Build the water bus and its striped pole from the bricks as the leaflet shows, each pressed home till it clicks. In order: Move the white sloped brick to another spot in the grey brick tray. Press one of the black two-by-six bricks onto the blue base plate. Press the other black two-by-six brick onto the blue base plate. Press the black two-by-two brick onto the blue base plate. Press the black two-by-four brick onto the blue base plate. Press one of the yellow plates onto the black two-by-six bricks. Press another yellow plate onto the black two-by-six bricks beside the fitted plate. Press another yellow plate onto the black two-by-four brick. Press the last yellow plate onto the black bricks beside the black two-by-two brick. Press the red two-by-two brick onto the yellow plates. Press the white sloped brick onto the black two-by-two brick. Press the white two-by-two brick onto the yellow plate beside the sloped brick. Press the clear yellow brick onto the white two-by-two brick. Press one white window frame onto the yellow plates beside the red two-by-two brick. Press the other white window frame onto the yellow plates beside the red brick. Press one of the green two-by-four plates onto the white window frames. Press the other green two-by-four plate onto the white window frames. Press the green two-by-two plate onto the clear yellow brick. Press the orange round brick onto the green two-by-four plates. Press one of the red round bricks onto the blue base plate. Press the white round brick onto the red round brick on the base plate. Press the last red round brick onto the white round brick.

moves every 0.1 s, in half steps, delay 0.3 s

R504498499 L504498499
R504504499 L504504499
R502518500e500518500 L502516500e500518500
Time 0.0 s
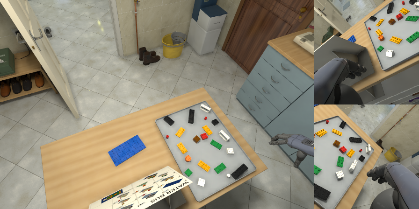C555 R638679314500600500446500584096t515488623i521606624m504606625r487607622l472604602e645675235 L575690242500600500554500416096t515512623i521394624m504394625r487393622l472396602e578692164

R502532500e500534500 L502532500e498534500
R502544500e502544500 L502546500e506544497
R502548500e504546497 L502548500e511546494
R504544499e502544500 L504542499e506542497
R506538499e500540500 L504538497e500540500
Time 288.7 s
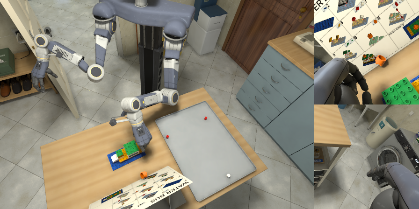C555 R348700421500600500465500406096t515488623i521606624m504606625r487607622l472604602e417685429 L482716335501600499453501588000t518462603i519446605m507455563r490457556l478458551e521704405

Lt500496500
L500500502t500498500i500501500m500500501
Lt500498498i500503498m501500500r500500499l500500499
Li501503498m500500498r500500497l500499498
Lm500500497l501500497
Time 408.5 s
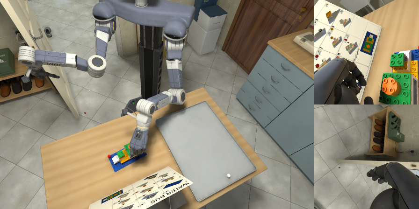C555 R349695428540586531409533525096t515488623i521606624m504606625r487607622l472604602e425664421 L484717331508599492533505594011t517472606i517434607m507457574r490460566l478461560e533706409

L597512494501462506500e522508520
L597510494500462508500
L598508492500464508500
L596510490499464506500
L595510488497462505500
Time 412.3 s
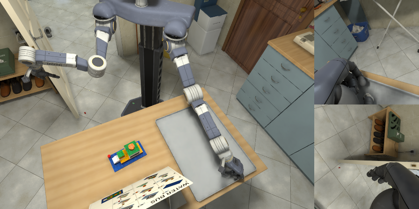C555 R349695428540586531409533525096t515488623i521606624m504606625r487607622l472604602e425664421 L600738304498598478405505530011t517472606i517434607m507457574r490460566l478461560e553689400

L498518509500498500500
L499516504
L498510502
L498502502
L499500504
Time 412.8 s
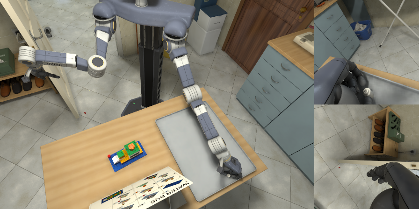C555 R349695428540586531409533525096t515488623i521606624m504606625r487607622l472604602e425664421 L600742306499598478404505527011t517472606i517434607m507457574r490460566l478461560e553691401

hold
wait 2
Lt500495500i500504500
hold
Li500504500
Li500505500
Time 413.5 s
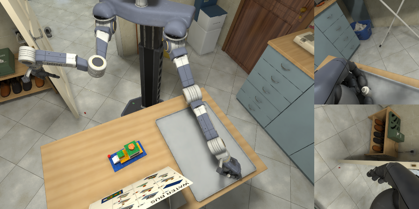C555 R349695428540586531409533525096t515488623i521606624m504606625r487607622l472604602e425664421 L600744306499598478404505527011t517471606i517434607m507457574r490460566l478461560e552691401

hold
Lt500501499i500501499
Lt501497497i501504497m500500498r500500498l501500498
Lt501492496i501507496m500500497r500500497
Lt501492496m500500497l501500497
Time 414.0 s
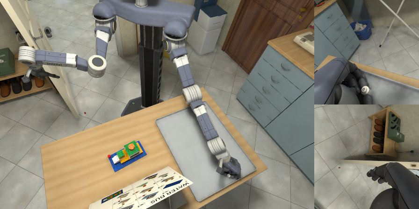C555 R349695428540586531409533525096t515488623i521606624m504606625r487607622l472604602e425664421 L600743306499598478404505527004t517468607i518440608m507457574r490460566l478461560e552691401

Lt501491496i502509496m500500497r500500497
Lt501490496m500500497r500500497l501500498
Lm500500497l500500498
Li501509496m500500497r500500497l500500498
Lm500500497l500500498
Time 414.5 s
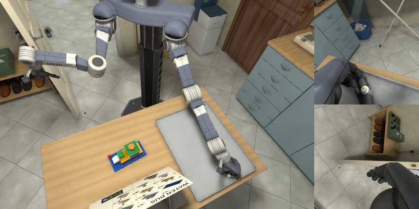C555 R349695428540586531409533525096t515488623i521606624m504606625r487607622l472604602e425664421 L600744306499598478404505527003t518467606i519440607m507457570r490460562l479460557e552691401

L498494502
L498490502m500500497r500499498l500499498
L499484504
L491474508500502500500
L480464512500508500500m500499499r499499499l500499498e505520517
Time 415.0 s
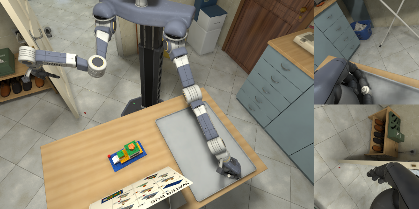C555 R349695428540586531409533525096t515488623i521606624m504606625r487607622l472604602e425664421 L600743305499598478404505527003t518467606i518441607m507457565r490460559l479460554e552691401

L463460519500514500500
L440464530500524500500
L423470537500530500500m500499500r500498499
L414478539500534500500
L407482538500538500500
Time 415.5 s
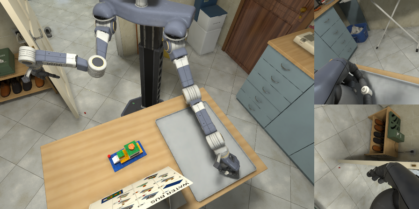C555 R349695428540586531409533525096t515488623i521606624m504606625r487607622l472604602e425664421 L594735308497598478406505534003t518467606i518441607m507456563r490459557l478459551e553696405

L407484536500538502500
L407484534500538502500
L406484532500538500500
L408484528500538500500e490518524
L407484526500538502500e494512520
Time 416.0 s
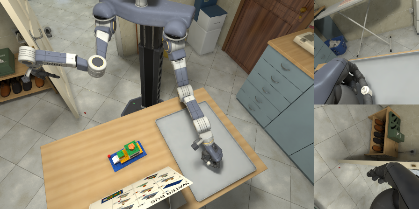C555 R349695428540586531409533525096t515488623i521606624m504606625r487607622l472604602e425664421 L570730318490597480423505563003t518467606i518441607m507455563r490457556l478459551e548710418

L407484526500536502500e490510514
L407484524500536500500
L406484520500538500500
L408484519502538500500
L408484517500536500500
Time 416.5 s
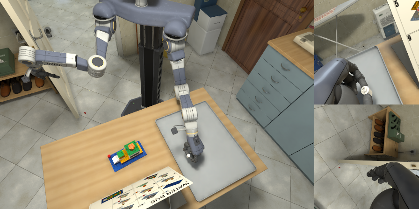C555 R349695428540586531409533525096t515488623i521606624m504606625r487607622l472604602e425664421 L544726326484597484450505586003t518467606i518441607m507455563r490457556l478459551e544715425

L407484513500536502500
L405484514500538502500
L405482512500538500500
L406484508500536500500e497484472
L405484506500536502500
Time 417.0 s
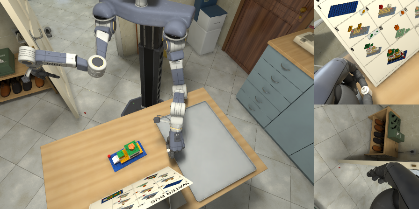C555 R349695428540586531409533525096t515488623i521606624m504606625r487607622l472604602e425664421 L518722330480598491483505598003t518467606i518441607m507455563r490457556l478459551e541716425

L405484506500536502500
L405482504500536500500
L405482502500538500500
L404484500500538502500
L402486496498536502500
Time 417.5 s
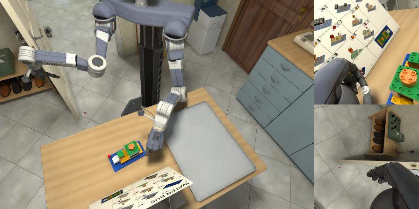C555 R349695428540586531409533525096t515488623i521606624m504606625r487607622l472604602e425664421 L491718332478598499518505598003t518467606i518441607m507455563r490457556l478459551e538712417

L401486494498536500500
L401492494500536500500
L401500492500536500500
L407516491498534502500
L417536489498530502500
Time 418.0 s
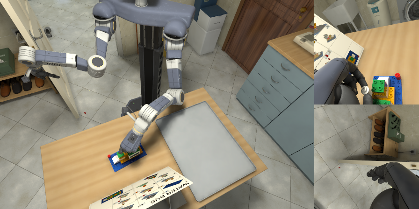C555 R349695428540586531409533525096t515488623i521606624m504606625r487607622l472604602e425664421 L464714331479598507551505586003t518467606i518441607m507455563r490457556l478459551e531704405

L440554493498522500500
L469562498498512500500
L492560500e495508505
L502552500
L504538501
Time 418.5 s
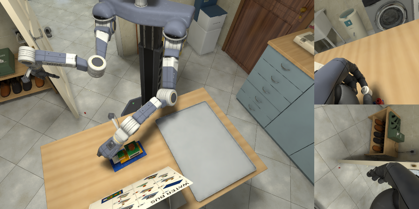C555 R349695428540586531409533525096t515488623i521606624m504606625r487607622l472604602e425664421 L442723329482598512573504568003t518467606i518441607m507455563r490457556l478459551e518695398

L503522504
L500510502
hold
hold
hold
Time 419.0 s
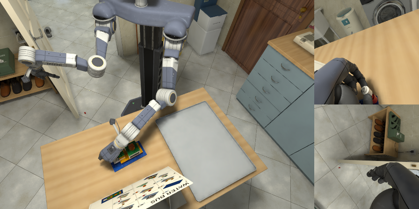C555 R349695428540586531409533525096t515488623i521606624m504606625r487607622l472604602e425664421 L441734329482598512573505568003t518467606i518441607m507455563r490457556l478459551e518697400

hold
hold
L505500503
hold
L502500502
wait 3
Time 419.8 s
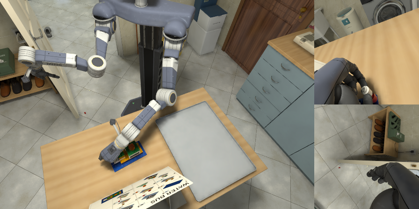C555 R349695429540586531409533525096t515488623i521606624m504606625r487607622l472604602e425664421 L442735329482598512573505568003t518467606i518441607m507455563r490457556l478459551e518698400

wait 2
L502502502
L502508500
L500508500
L500504502
L500500502500500500500
hold
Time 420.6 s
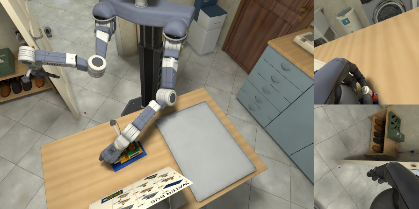C555 R349695429540586531409533525096t515488623i521606624m504606625r487607622l472604602e425664421 L442736328482598512573505568003t518467606i518441607m507455563r490457556l478459551e518698400

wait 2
L501500504
L501502504
L500504502
L500504502
hold
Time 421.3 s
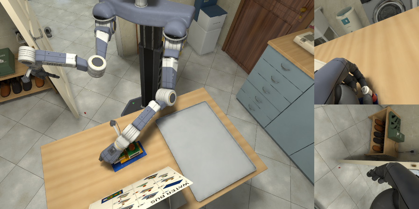C555 R349695428540586531409533525096t515488623i521606624m504606625r487607622l472604602e425664421 L442737328482598512573505568003t518467606i518441607m507455563r490457556l478459551e517698400

L503504504
hold
hold
L500502502
hold
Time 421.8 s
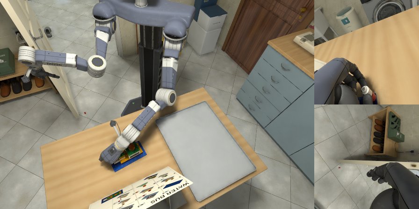C555 R349695429540586531409533525096t515488623i521606624m504606625r487607622l472604602e425664421 L442738328482598512573505568003t518466606i518441607m507455563r490457556l478459551e517698400

hold
hold
L500506502
hold
L500506502
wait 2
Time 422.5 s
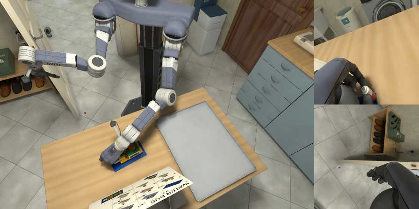C555 R349695429540586531409533525096t515488623i521606624m504606625r487607622l472604602e425664421 L442738328482598512573505568003t518467606i518441607m507455563r490457556l478459551e517698400

L500498502
hold
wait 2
R507502505498496500500 Lt501492497i502508496
R512508508496492501500 Lt501497499i501504499
R518514509493486503500 L503496504t500501500i500499500
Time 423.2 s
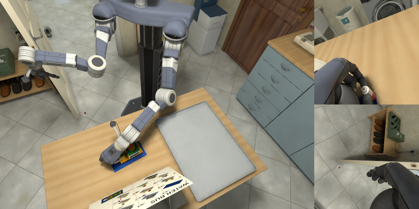C555 R349695428540586531409533525096t515488623i521606624m504606625r487607622l472604602e425664421 L441738328482598512573505568003t518467606i518441607m507455563r490457556l478459551e517698400

R522520510491480504500 L503488504t500502500i499498500
R529526513489476504500 L503474504t500503500i499497500
R533528514487474505500 L503456504t500504500i500496500
R536530516487472505500 L507444517500496500500i500496500m500501502r500501501l500501501
R536532516487470505500 L516440534500492498500m500501505r500501502
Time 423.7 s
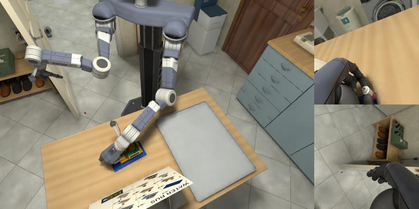C555 R352699430535589530406532514096t515488623i521606624m504606625r487607622l472604602e432667422 L442738328482598513573505568006t518468606i518439608m507455563r490457556l478459551e517698400

R534532516487470505500e552518519 L527444556497486494500m500502507r500502506l500501504
R534530518487472505500 L536448575497482494500m500501507r500501504l501501504
R534530518487472505500 L541458586497478493500m500500506r500502504l501501506
R534530518487472505500 L544466591497476493500r500502503
R534532516487472505500 L544468593499476492500r500501503l500500504
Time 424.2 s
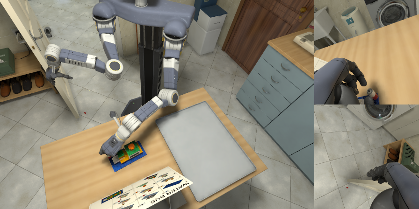C555 R361708433523594527405528484096t515488623i521606624m504606625r487607622l472604602e447674426 L445724335483598510569505573011t518472606i518435608m507456568r490459558l478460552e522701402

R534532516487470505500 L544470591500476490500l500500502e514526532
R534532516487470505500 L544472591500476490500r500500502e511520526
R534532516485472505500 L544472593498476490500r500500502
R532532516485472505500 L544470593498476490500r500499501
R530530517487472505500e522524530 L541472588500478490500r500499501
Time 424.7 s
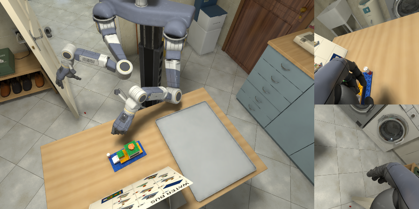C555 R370716437512597519413520455096t515488623i521606624m504606625r487607622l472604602e458681434 L457714359488599503551503586011t518472606i518434608m507456574r490461564l478461559e528711414

R523522512490480502500 L528482564502484491500
R516512507494488501500 L515490536501492494500
R511510504496490501500 L510494522501494496500
R509510504496492501500 L508492523502494498500
R509510506494492501500 L496478521498498502500e527466450
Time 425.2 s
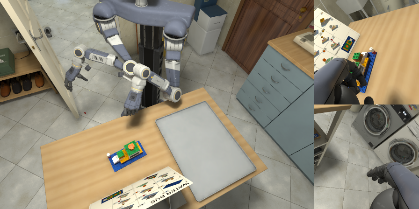C555 R378725441504599509426509433096t515488623i521606624m504606625r487607622l472604602e466688442 L469706381494600500532502595011t518472606i518434608m507456574r490460566l478461559e528715420

R510508508494492501500 L498480523496498501500e579416400
R514512510494488501500 L522500528503492493500e593398401
R520518508494484501500 L529502537505488493500e568394420
R518518511493484503500 L523494536503490495500e541402437
R514514512493488503500 L513492526501494496500e522428457
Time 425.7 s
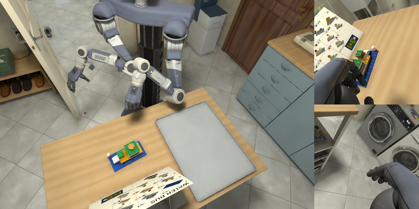C555 R380727442502600505432505427096t515488623i521606624m504606625r487607622l472604602e467690446 L469703387495600498528503596011t518472606i518434608m507456574r490460566l478461559e535707409

R508508509496492501500 L505494515e508462478
Le503486493
hold
hold
hold
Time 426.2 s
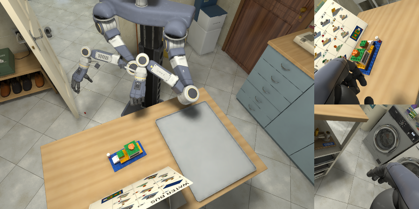C555 R385731444499600500442499419096t515488623i521606624m504606625r487607622l472604602e470693450 L475702394500600500521500598011t518472606i518434608m507456574r490460566l478461559e546685395

hold
hold
R498500502 L498500502
hold
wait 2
B500498498
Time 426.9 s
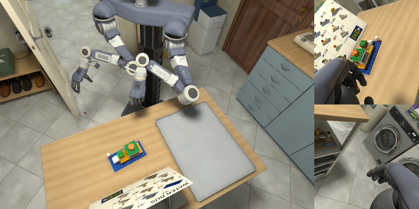C555 R384731443500600500442500419096t515488623i521606624m504606625r487607622l472604602e469693450 L475702394500600500521500598011t518472606i518434608m507456574r490460566l478461559e546685395

B498492492
B496483484
B495474475
B493466467
B491459460
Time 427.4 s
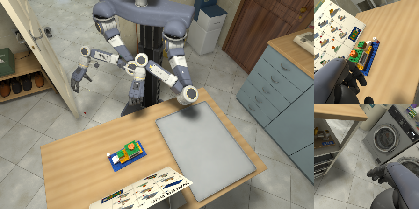C555 R382731446499600500441500419096t515488623i521606624m504606625r487607622l472604602e468693451 L472703395500600500523500597011t518472606i518434608m507456574r490460566l478461559e544685395

L497498505 B489453454
B488447448
B486442443
B485438439
B484436437
